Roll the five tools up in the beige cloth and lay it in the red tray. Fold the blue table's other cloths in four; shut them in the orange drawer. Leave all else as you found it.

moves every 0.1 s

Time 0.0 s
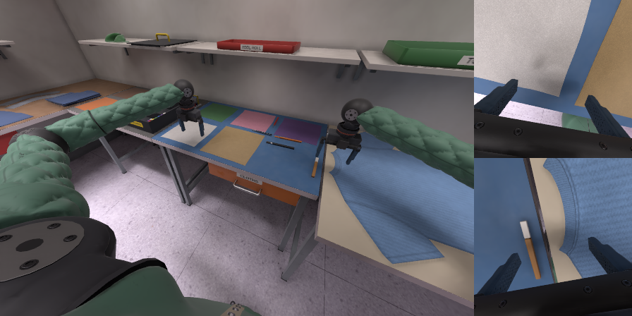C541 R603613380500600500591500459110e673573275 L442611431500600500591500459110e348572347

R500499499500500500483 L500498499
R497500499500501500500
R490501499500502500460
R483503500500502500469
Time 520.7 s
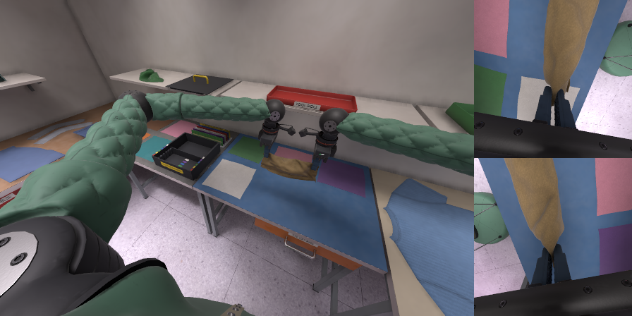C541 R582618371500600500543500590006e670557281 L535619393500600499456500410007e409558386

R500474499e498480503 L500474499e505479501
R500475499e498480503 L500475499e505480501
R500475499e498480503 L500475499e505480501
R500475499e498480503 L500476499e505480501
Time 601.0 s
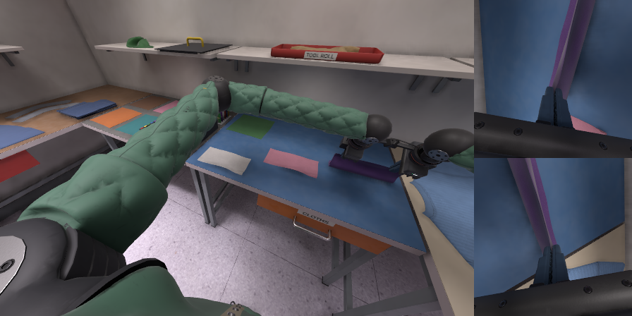C541 R651610359522586546542449575002e691548220 L614610379522586546459551424002e481546387

R491513484504500497500 L491513483505500498500e502508500
R490514483504500497500 L491513483504500498500e502509500
R490513482505500498500 L491514483504500498500e502509500
R490513482504499498500 L490513483505500498500e502509500
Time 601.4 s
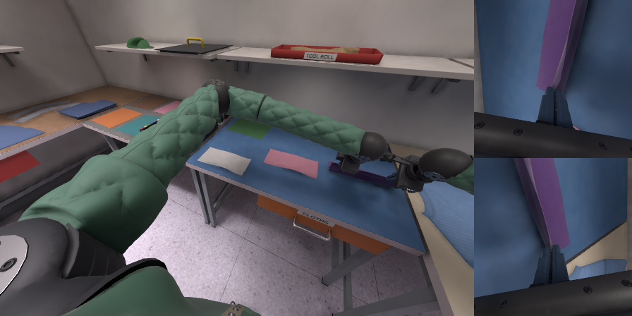C541 R647617352525582551540443572002e692552214 L610617372525582551460557428002e480548388

R491512483504500498500 L490511483504500498500e504508499
R490511482504500498500e500507490 L490511482503500498500
R489511481503500498500 L490511481503500498500
R491507483503500499500 L490508482503500499500
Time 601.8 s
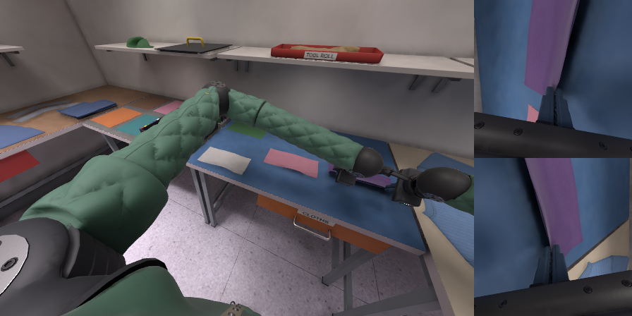C541 R644621345527579556538438569002e692554208 L607621365527579555462562431002e481550388

R492508485502500499500 L491508485503500499500
R493506488502500499500 L493506488
R495503492 L495503492
R497500495 L497501495501500500500
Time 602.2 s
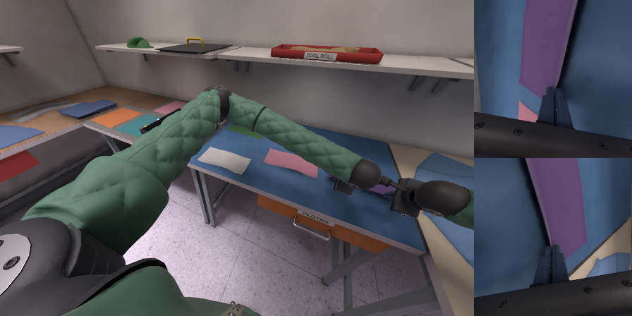C541 R641625340528577558537436567002e692556204 L604624360528577557462564433002e481552388

R498499498
hold
hold
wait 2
L498498500
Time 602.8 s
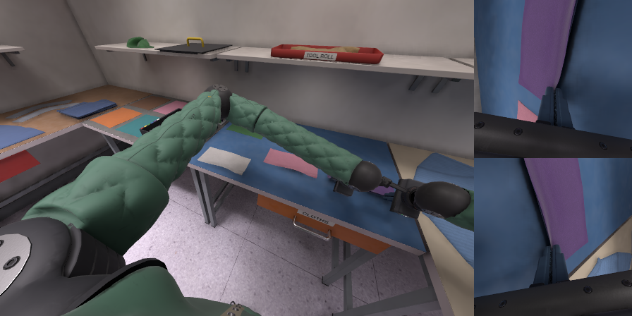C541 R641625340528577558537436567002e692556204 L604625360528577558462564433002e482552388

L498498501
hold
hold
hold
R500497500501500499507 L499498500500499499510
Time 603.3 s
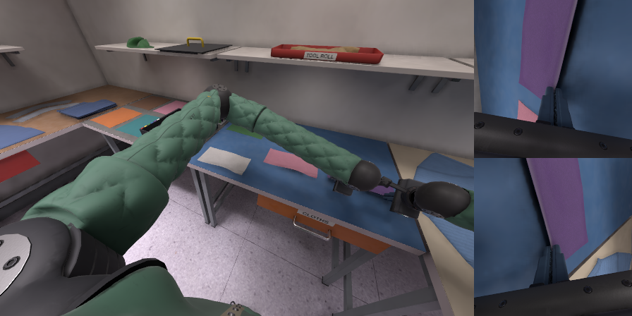C541 R641625340528577558537436567002e692556204 L604625360528577558462564433002e481552388

R500496501501500499512 L500497501500499499512
R500496502500500500500 L500496502500500500500
R499496501499500500504 L499496501500501500504
R497490498500500500500 L497490499500500500500
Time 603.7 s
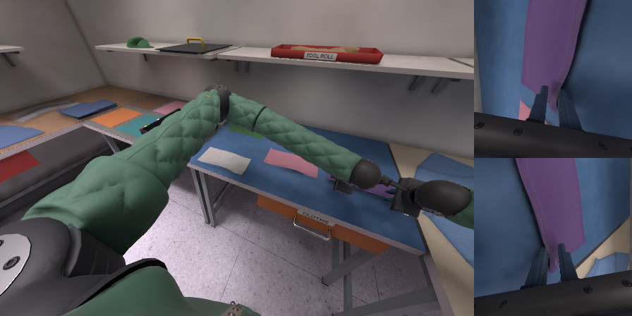C541 R641624341528577558537436567018e692556204 L604624361528577558463564433018e481552388

R493484497500500500504 L493484497499500500504
R488480501495500503500 L488480501495500503500
R483480508490501505504 L483480509490501506504
R481480516487501507500 L481481517488501507500
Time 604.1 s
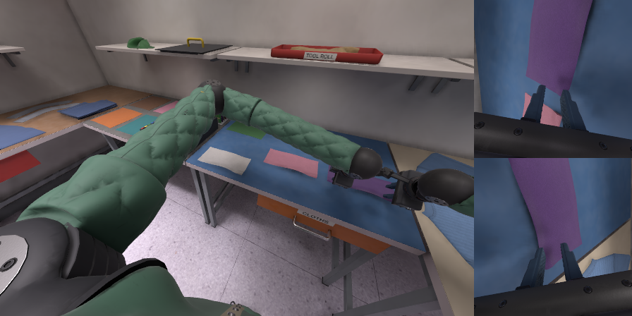C540 R637617342525581553540442571026e692553209 L600617362525582552460558429026e475548390

R479483520487501507500e498485545 L481483520488501507503e475493505
R478485522488501506500e496485548 L479485522488501506500e474493504
R474487523490501505504e494489550 L475487523489501505500
R469492525492501504500e492494552 L469493525492501504500
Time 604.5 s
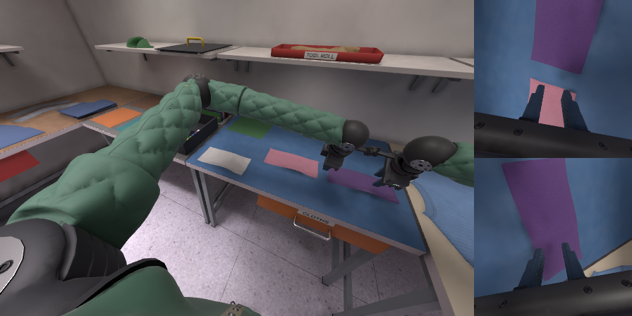C541 R628611350518591537546459579030e690547227 L591611371518591537454541421029e463544391

R466495527494500503500e489496554 L466496528494500503500
R464498529494500503500e486496556 L464499529494500503500
R463499529494500503500 L463499530494500503503
R463499529495500502500 L463499529495500503500
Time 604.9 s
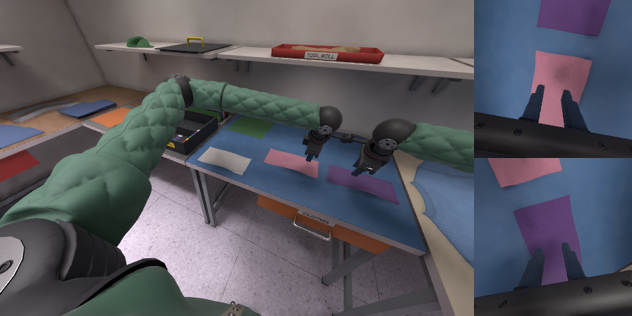C541 R614611362514595529548468582030e685544249 L577611383514595528452532418029e446545392

R463499529495500502503 L464498529495500503504
R463499529495500503500e479500550 L464498529495500502500
R464499528495500503504 L464499528495500502500
R464498528495500502500 L464499528495499503500e470502497
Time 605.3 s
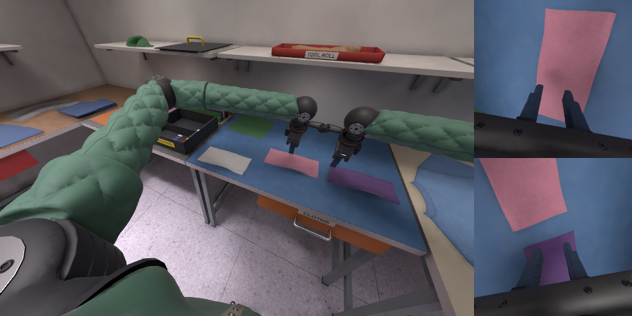C541 R599611374510597521549477584034e677543269 L562610395511597521451524416033e430546391

R464498528495500502500 L464499529495499503500
R464498528495500503500 L464499529495500503503
R464499528495500503500 L464499528495500503500
R465499528495500503500e468504543 L465499528495500503500
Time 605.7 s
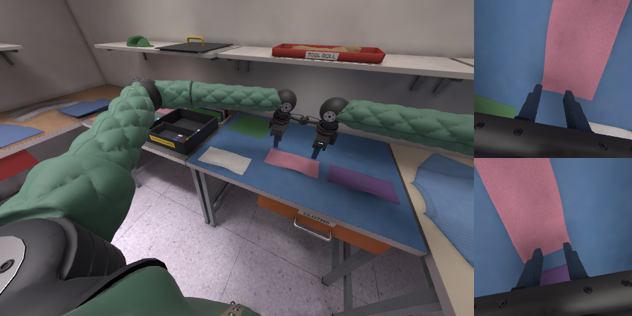C541 R584611387506599513549486586034e666544287 L547611408506599514451515414036e418547388

R465498528496500503503e467504541 L465499528495500503500
R465498528496500502500e466505539 L465498528495500502500
R465499528495500502504e464508539 L465498528495500502500e483503495
R467498526495500503500e465508535 L467498526495500503503e489502497
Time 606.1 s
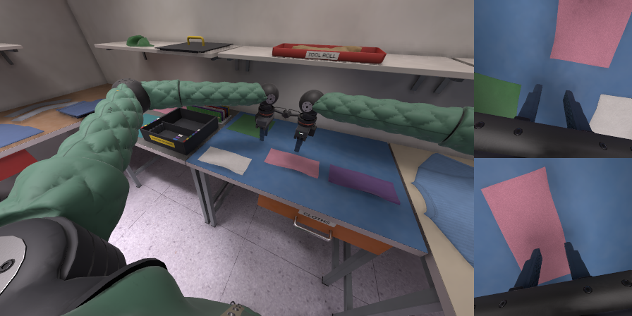C541 R569611399503600505550494586038e653544302 L532611420503600506450507413036e408547385

R471498522496500503500 L471498523496500503500e493502498
R479499516 L479498517497500502500
R486499511499500501500 L486498511498500501500
R494498505 L494498505
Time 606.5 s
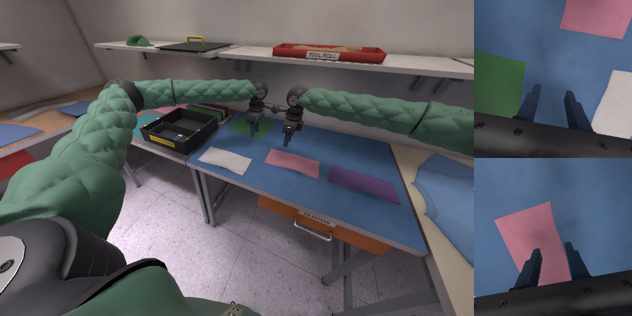C541 R560611406500600501550499587038e643546311 L523611428500600500450501413039e404547384

L499498500
R501498499
hold
hold
L500499499
